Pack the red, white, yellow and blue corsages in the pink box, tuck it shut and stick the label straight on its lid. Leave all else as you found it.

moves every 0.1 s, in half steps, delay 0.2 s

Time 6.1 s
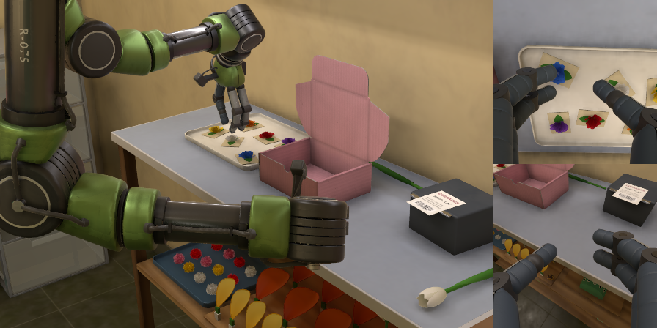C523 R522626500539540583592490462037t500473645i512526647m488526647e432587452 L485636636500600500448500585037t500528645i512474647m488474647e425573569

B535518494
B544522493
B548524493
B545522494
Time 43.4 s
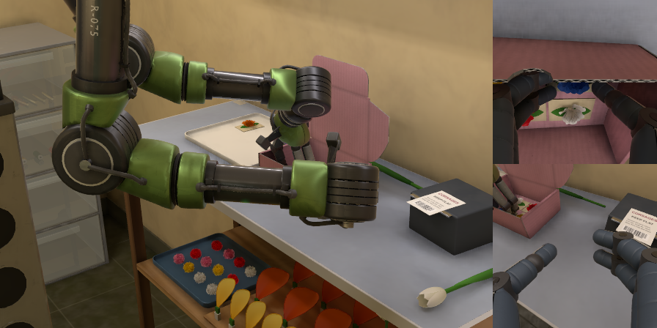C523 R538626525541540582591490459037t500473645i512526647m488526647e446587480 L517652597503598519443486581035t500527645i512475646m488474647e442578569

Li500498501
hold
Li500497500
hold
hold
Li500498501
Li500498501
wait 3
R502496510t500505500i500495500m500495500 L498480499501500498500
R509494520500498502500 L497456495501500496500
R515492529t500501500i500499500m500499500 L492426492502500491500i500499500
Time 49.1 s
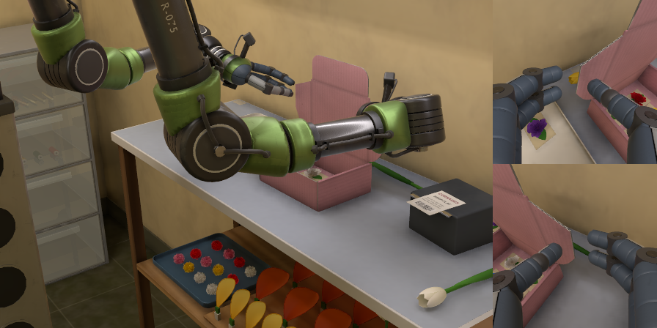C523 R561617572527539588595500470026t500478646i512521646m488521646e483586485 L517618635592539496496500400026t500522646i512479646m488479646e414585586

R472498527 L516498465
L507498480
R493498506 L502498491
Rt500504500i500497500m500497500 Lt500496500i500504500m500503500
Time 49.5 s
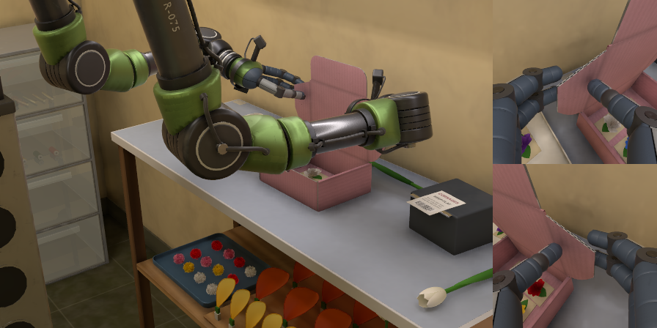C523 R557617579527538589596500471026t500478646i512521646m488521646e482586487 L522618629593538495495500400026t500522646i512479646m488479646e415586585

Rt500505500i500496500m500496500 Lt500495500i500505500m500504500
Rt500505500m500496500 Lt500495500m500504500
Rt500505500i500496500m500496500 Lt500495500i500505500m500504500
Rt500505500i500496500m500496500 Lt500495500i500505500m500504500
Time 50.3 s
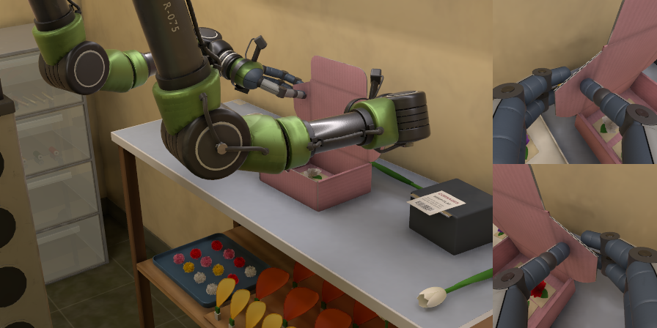C523 R557617580527537589596500471011t500487646i512514646m488516647e482586487 L523618628593538495495500400010t500514646i512488647m488484647e415586585

Ri500495500 Li500505500
Ri500494500 Lt500499500i500501500m500501500
Rt500502499i500498499 Lt500492497i500504498m500506498
Rt500508497i500495497m500494498 Lt500487494i500508495m500511496
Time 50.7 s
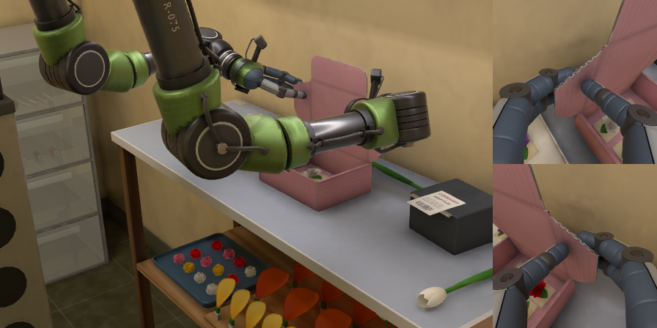C523 R557617580527537589596500471011t500485646i512509647m488518647e482586487 L523618628593538495495500400010t500515646i512493647m488483647e415586585

Rt500513495i500492496m500490497 Lt500484492i500511494m500513495
R498498499500504500500t500513495i500491496m500489497 L500498498500498500500t500488494
R493498498500516500500t500511495i500491496 L497498495500484500500t500489496m500508498
R487498497500532500500i500490496 L493498487500468500500t500490496i500510496
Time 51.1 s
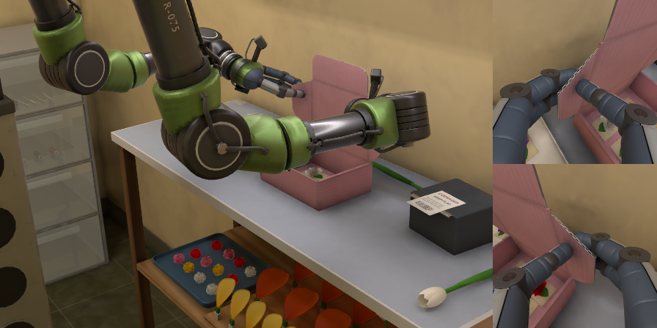C523 R557618580527538589596500471002t500491644i512506646m488514646e482586487 L523618628593538495495500400000t500509643i512495645m488488645e415586585

R481500496500544500500t500512494i500489495m500492497 L490498482500454500500
R477498497502552500500 L489498478502448500500i500511495m500508497
R477498497502554500500t500512495m500492497 L491498480502446500500
R478498501502552500500 L495498481501448498500
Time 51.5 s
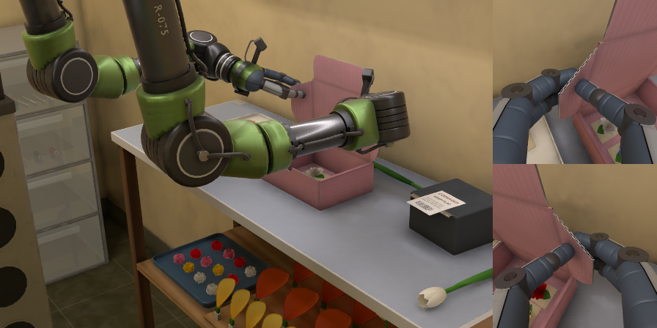C523 R556618580541538583590500456000t500492643i512505645m488512645e475587484 L522618627592538511512500401000t500509643i512496645m488488645e410587579

R478498503500546500500 L497498478500454498500
R476498504500538500500 L496498476500462498500
R475498506502524500500 L497498472500476498500
R472498511i500488494m500492497 L501498469
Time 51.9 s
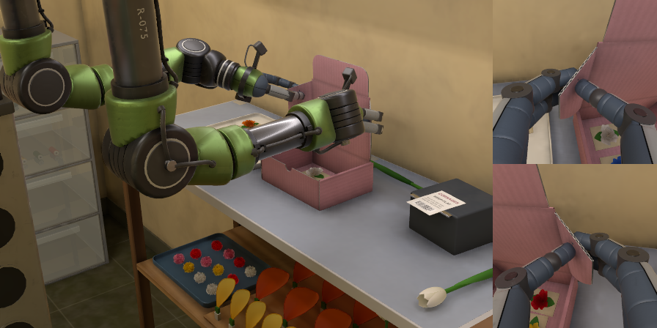C523 R553618580562538568574500433000t500492643i512505646m488512645e464588478 L521618625585538536538500408000t500509643i512496645m488489645e400588568

R471498517 L507498468
R472498521 L511498469t500490496i500512494
R473502515500500498500i500486493m500495498 L507502468502500500500i500513494m500503499
R471506507499500494500i500484493m500497499 L497506470506500499500i500515493
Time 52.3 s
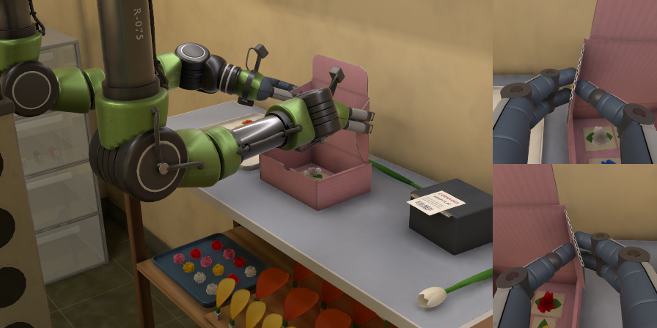C523 R549617581568537564568500427000t500493643i512506646m488509644e460588475 L522618620583537542546500411000t500508643i512494646m488492644e396588565

R466512494500498492500 L482512469508502498500
R461518485501498487500i500486494m500499500 L470518468511502495500i500514494m500501500
R459526477501498487500 L463526468511504495500
R459532475499498486500 L464532470513504495500m500499501
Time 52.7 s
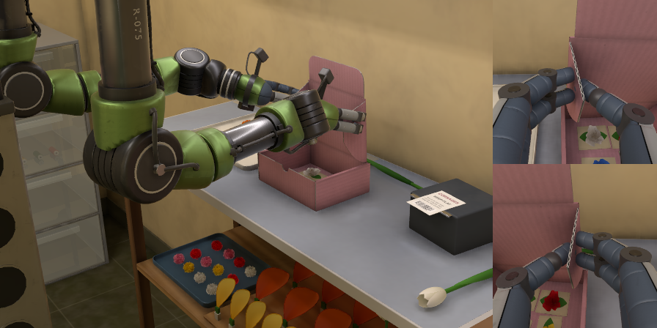C523 R545618582569535563568498426000t500492644i512508646m488507644e459588473 L521618616583535544547501412000t500509644i512492646m488494643e393588564

R461536476499498486500 L464536472514502497500
R466540477499498486500 L467540473514500497500t500491496m500504498
R468544479499500488500 L470544476514500497500
R471548482499500488500i500483493m500500501 L474548477512500497500
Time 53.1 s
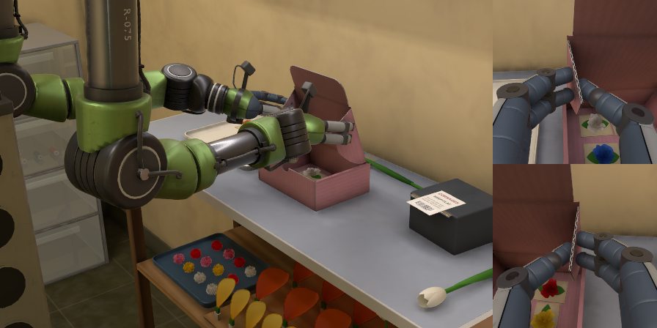C523 R539622578572529563567494426000t500493644i512509646m488507644e455587468 L515622612584529546547506412000t500508644i512491646m488493644e388587561

R474550486499500488500 L477550481512500497500t500490495i500518492
R476550487501502485500 L479550482513498495500
R479552489501502485500m500498499 L482550484513498495500
R483552490501502487500t500507497i500487495m500496498 L484550485511498495500t500493496i500513495
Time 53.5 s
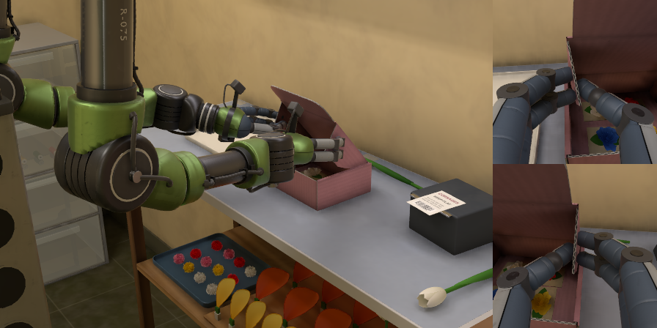C523 R535629575574523563566489426000t500493644i512509646m488508645e452587464 L510629609584524549548511413000t500508644i512491646m488495643e383587559

R491538490500502492500t500502499i500495498m500499499 L486536493510498498500t500498499i500505498m500501500
R498522490t500499500i500500499m500501500 L490522500t500501500i500499500m500499500
R500510492t500498500i500502500m500503501 L493508504t500502500i500498500m500498500
Rt500497500i500503500m500504501 Lt500503500i500497500m500496500
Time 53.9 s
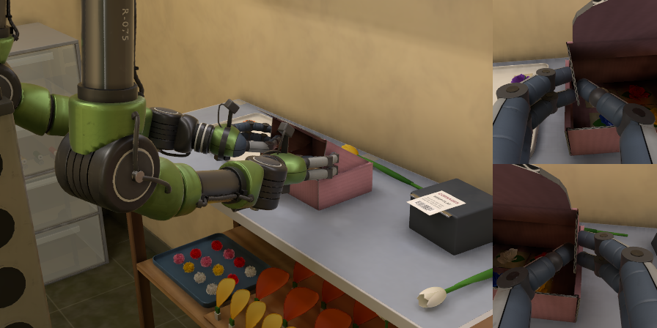C523 R533636573577518561564486424000t500493644i512510647m488508645e453587464 L508636608583518552550514415000t500509644i512490647m488495643e383586559

Rt500496500i500504500m500505500 Lt500504500i500496500m500496500
Rt500491501i500507500m500506501 Lt500507501i500493500m500492502
R500498500m500506501 Lt500506501m500492503
R500498500 Lt500505501
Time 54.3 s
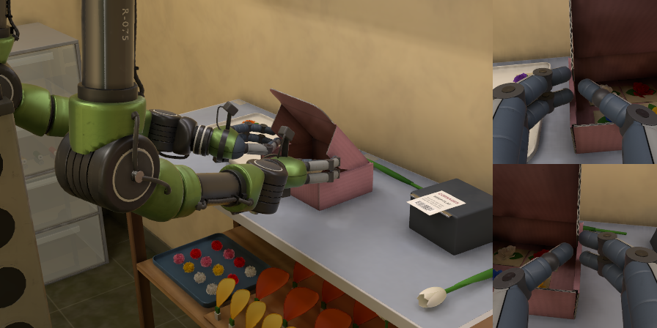C523 R533637572577518561564485424007t500489644i512513647m488512645e453587464 L507637609583518552550515415007t500513644i512487647m488491643e383586559

R492492492497500503500 L488494495495500505500m500496501
R476484475491500513500t500499500 L470484485489500513500
R464470461481496515500t500496500i500503500m500504500 L453472493481502523500t500508500i500492500m500491501
R460456454470492511500 L446462513474504529500t500517500i500484500m500483501
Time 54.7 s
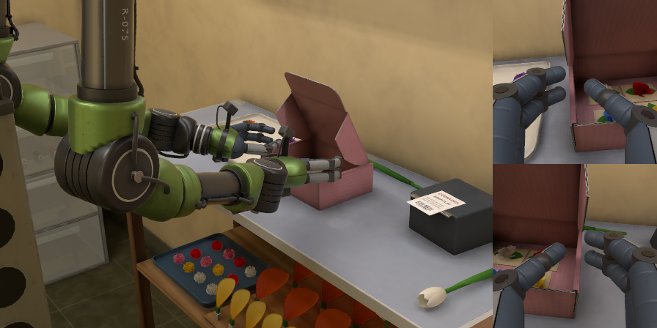C523 R533636571577519561564485424019t500482645i512518647m488517646e452586464 L507636608583520552550515415019t500518645i512482647m488484646e382586559

R468444452461486501500 L450458549467504535500t500516500i500484500m500483501
R476438452453480491500 L462458583460506540500m500488500
R483436457446476482500 L488464604455506546500
R488434466443474479500 L520472608454506548500
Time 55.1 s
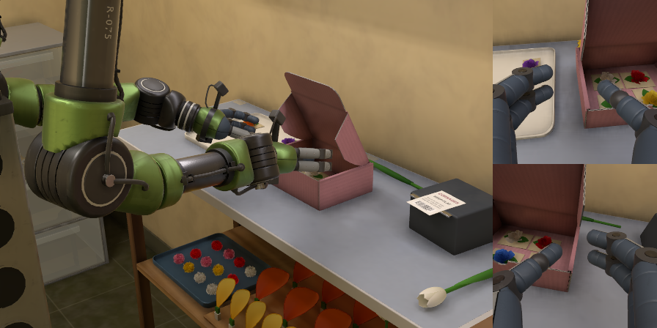C523 R526629565572532561569477431025t500478645i512521647m488520646e446584456 L499631611580539545545510411049t500534646i512468647m488468647e378585553

R489434478444472474500 L554482604456504548500t500501500
R486432495444472474500 L585488597458504547500
R483432514446474472500 L603492580457504545500
R482432535447474469500 L614492555459506545500
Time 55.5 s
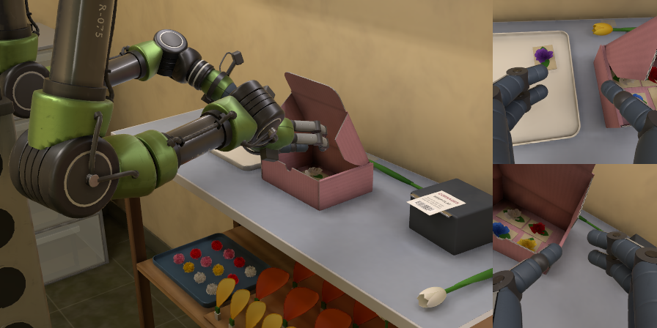C523 R524619560567543561573451453026t500478645i512521647m488521646e442582453 L502628627568567529541498409054t500536645i512465647m488464647e394588562

R480436552447476467500 L613496518462506540500
R478436565448476465500 L610496478466504537500
R476436573448476465500 L605500440471504532500
R475434578449474467500 L601502414472504529500
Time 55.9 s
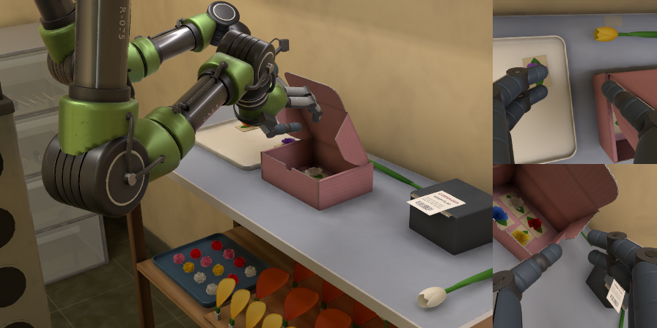C523 R521609566566549557568429482026t500478645i512521647m488521646e450585457 L520628635550586510540488409055t500536645i512465647m488464647e418585585

R474434580449474467500 L599506400474504527500
R474436580449474467500 L598506394474504527500
R479446567457480473500 L581506411477504524500
R486464543471488482500 L552502442
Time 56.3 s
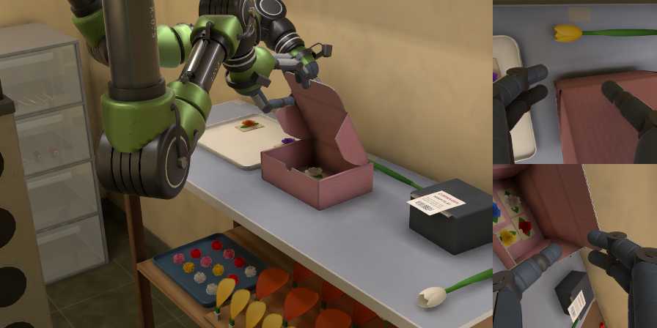C523 R517599578568552552553416513026t500478645i512521647m488521646e462588473 L536629622534594495541480411055t500536645i512465647m488464647e435578592

hold
R495494503495498497500
L499496494
hold
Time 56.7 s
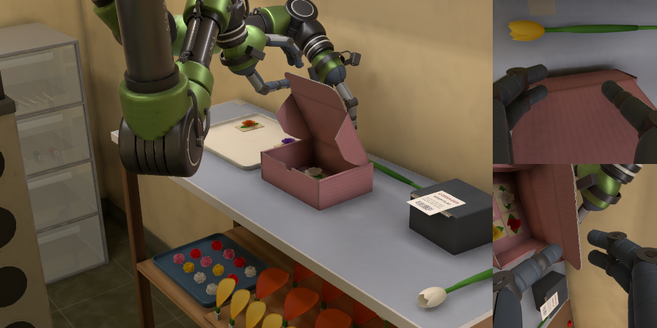C523 R515594586570553548543415530026t500478645i512521647m488521646e466588488 L545630613526596487542477412055t500536645i512465647m488464647e447571594

hold
hold
L500500500
R500500498
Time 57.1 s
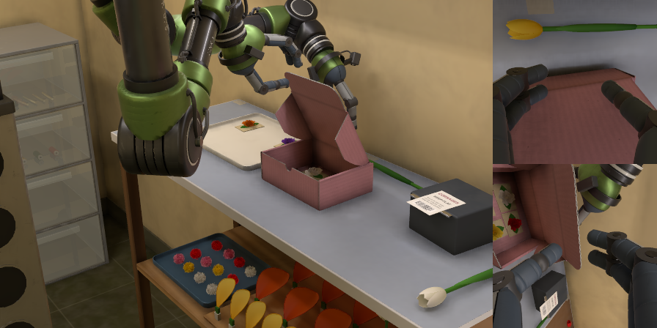C523 R515593585570553549543415531026t500478645i512521647m488521646e467588489 L545630612526596487541477412055t500536645i512465647m488464647e447571594

hold
L500498498
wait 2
R520510514 L508526490
R540520528 L515552484
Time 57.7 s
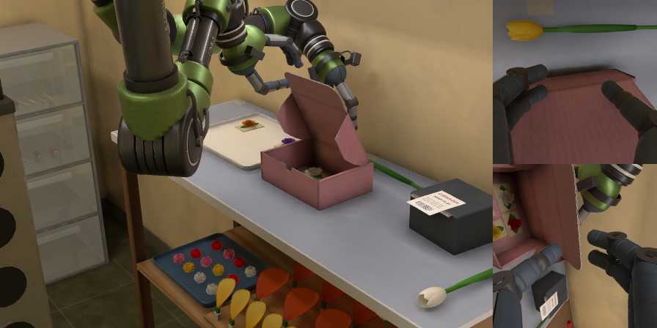C523 R515594585569553549543415531026t500478645i512521647m488521646e467588488 L545630612526596487541477412055t500536645i512465647m488464647e447571594

R552532535500502500500 L516572480
R549538533 L510572483500502500500
R537544526 L503568487
R527544518t500503500i500496500m500496500 L496558491
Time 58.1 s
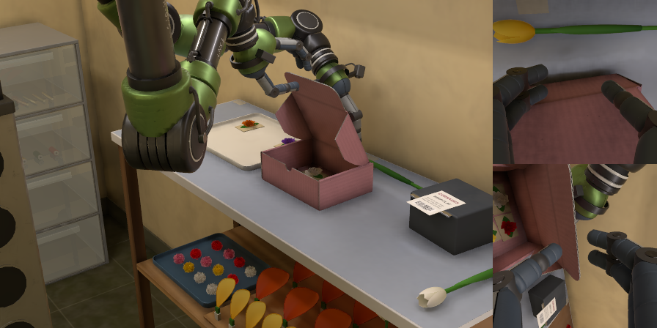C523 R521597590570553548543415530026t500478645i512521647m488521646e468587491 L547638610526596487541477412055t500536645i512465647m488464647e450569594

R514534509t500504500i500495500 L492540494
Ri500495500m500496500 L495520495
Rt500504500i500495500m500496500
Rt500504500i500495500m500496500
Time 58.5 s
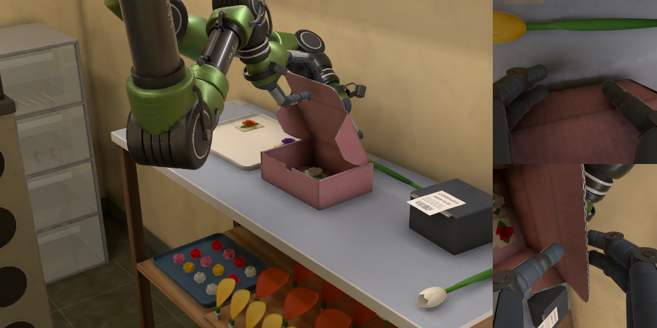C523 R526604593570553548544415530020t500481645i512517647m488518646e469587493 L547647609526596486541477412055t500536645i512465647m488464647e453567595

Rt500504500i500495500m500496500
Rt500504500i500495500m500496500
Rt500504500i500494499m500496500
Rt500504500i500499499m500495500
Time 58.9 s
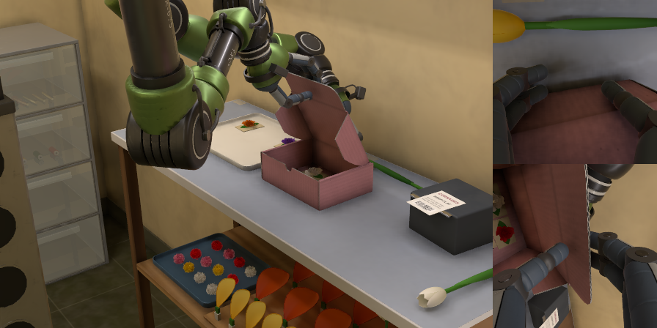C523 R526604593570553548544415530010t500485645i512513647m488513646e469587493 L547647609526596487541477412055t500536645i512465647m488464647e454566595

Rt500504500m500495500
Rt500504500i500501500m500495500
Rt500504500m500500499
Rt500499500m500498499
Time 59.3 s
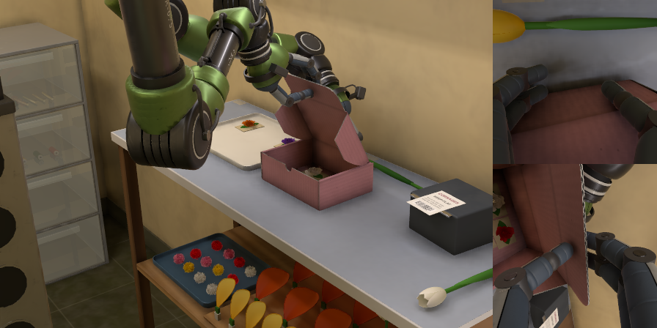C523 R526604593570553548544415530002t500490645i512511646m488509647e469587493 L547647609526596487541477412055t500536645i512465647m488464647e454566595

Rt500505497i500496498m500494497
Rt500510494i500491496m500488495
Rt500514493i500488495m500486494
R498500499i500490496
R490508494508500490500
R483518490516500480500m500488495
R478526485520500471500
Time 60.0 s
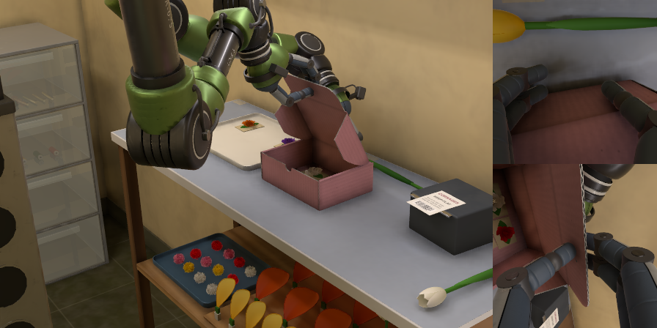C523 R526604593570553548544415530000t500493644i512508645m488507646e469587493 L547647609526596487541477412055t500536645i512465647m488464647e454566595

R478532485523500468500
R482536486523500468500
R485542489521500468500
R492544494522500470500
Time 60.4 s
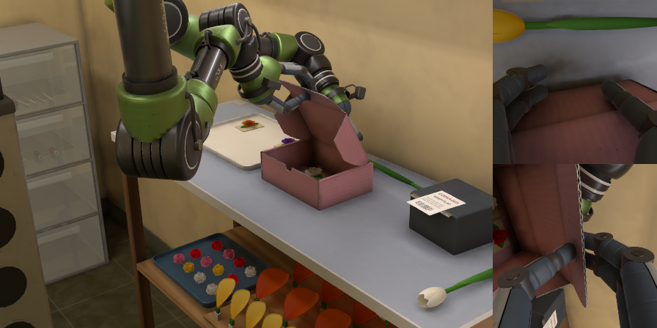C523 R524607591576539552532408522000t500494644i512508645m488508646e466588485 L547647609526596487541477412055t500536645i512465647m488464647e454566595

R497544497520498471500
R502544500518498473500
R507542502517498475500
R510542508515500478500
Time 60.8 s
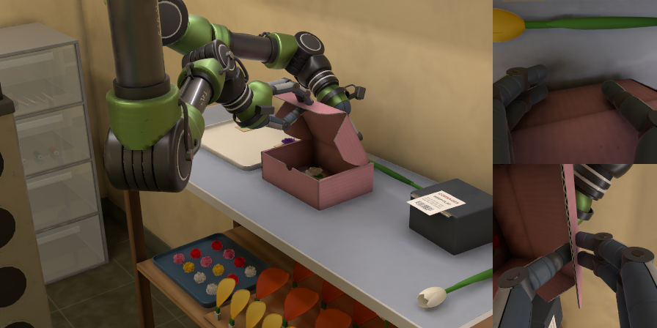C523 R522613590581519555516402511000t500493644i512508645m488507646e464588477 L547647609526596487541477412055t500536645i512465647m488464647e454566595

R513538509512500483500t500510495i500494498m500491496
R505526505506500492500t500504498i500498499m500496499
R493512496499498502500t500501499i500499500m500499500
R471508480489498515500t500499499i500501500m500500499
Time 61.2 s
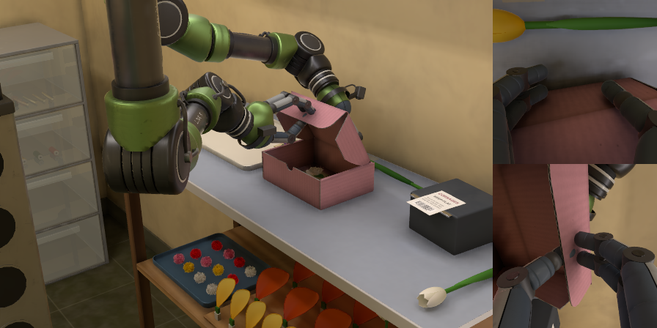C523 R524618591583502556502400501000t500491645i512509645m488509646e464588476 L547647609526596487541477412055t500536645i512465647m488464647e454566595

R451504467481500525500t500498499i500501499m500500499
R448486463477500532500t500497499i500502499m500501499
R455458468476500537500t500487500i500512500m500511500
R473426482474500539500t500484501i500517501m500518500
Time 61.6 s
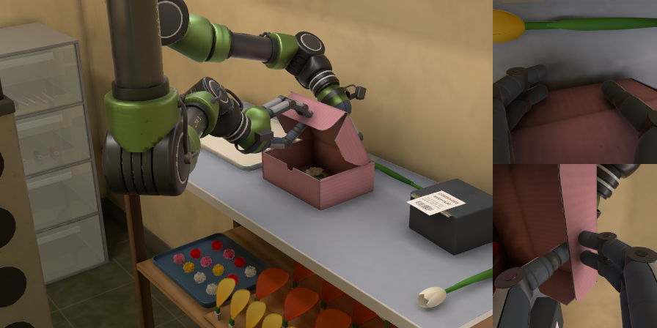C523 R521620589582508557506400504005t500490645i512512646m488512647e463588473 L547647609526596486541477412055t500536645i512465647m488464647e454566595

R491402496472500540500i500513501m500518499
R511388510471500542500i500506501m500508500
R521390518473500541500t500497500m500501500
R520418516479500532500m500497500
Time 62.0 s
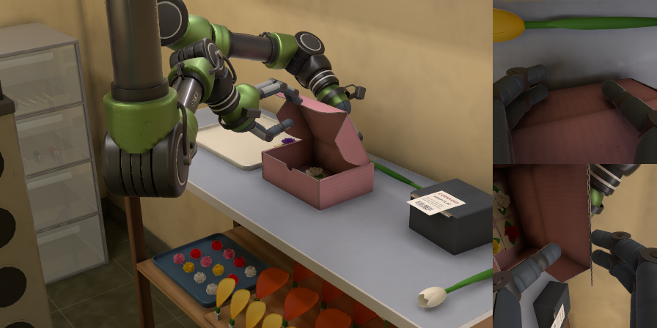C523 R515611585578532553526405518034t500475645i512526646m488527646e464588474 L547647609526596487541477412055t500536645i512465647m488464647e454566595

hold
R504480501
hold
hold
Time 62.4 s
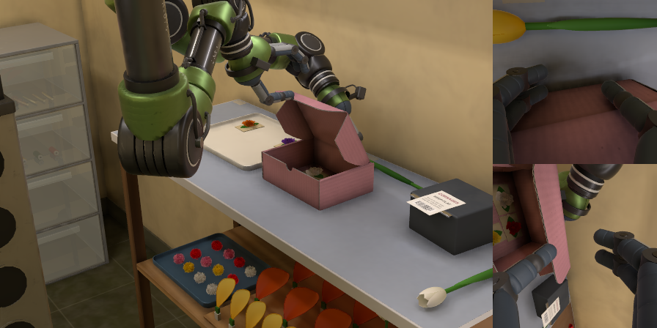C523 R518598588570552548543415530038t500472645i512527647m488528646e467588489 L547647609526596486541477412055t500536645i512465647m488464647e454566595

hold
hold
R520502516497500505500
R540508530494500508500
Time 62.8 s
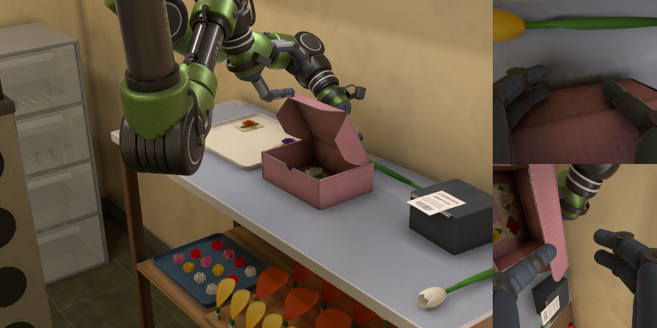C523 R518597587570553548544415530038t500472645i512527647m488527646e467588490 L547647609526596487541477412055t500536645i512465647m488464647e454566595

R550516535494502510500
R544524531494502510500
R525530519496500507500
R510534506496500507500
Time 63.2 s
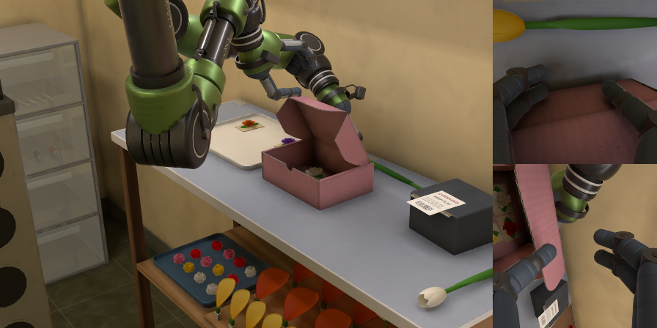C523 R523599591568556546547417532038t500472645i512527647m488527646e469587495 L547647609526596487541477412055t500536645i512465647m488464647e454566595

R500538500494500510500
R500540498491500514500
R504540501488500517500
R509540504486500520500t500498501
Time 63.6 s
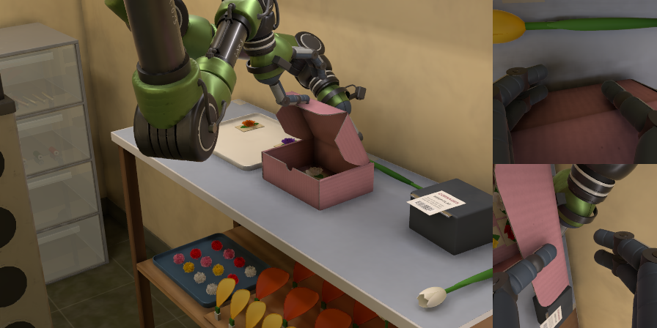C523 R526604594566561545550421534037t500473645i512527647m488527646e471586498 L547647609526596487541477412055t500536645i512465647m488464647e453566595

R512540507488500517500t500497501
R512538507491500513500t500500501i500496500m500497501
R505534503t500502500i500497499m500499500
R495528495497500505500t500508498i500494498m500495499
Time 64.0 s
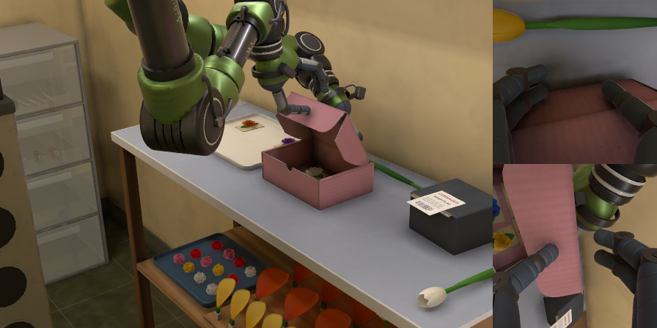C523 R527611594559570540558429539036t500474645i512527647m488527646e474585502 L547647609526596487541477412055t500536645i512465647m488464647e454566595

R483526488t500513496i500490497m500490497
R475526483t500510497i500491498m500492498
R470532478501500498500t500504499i500493499m500494499
R468538477503498495500t500500501
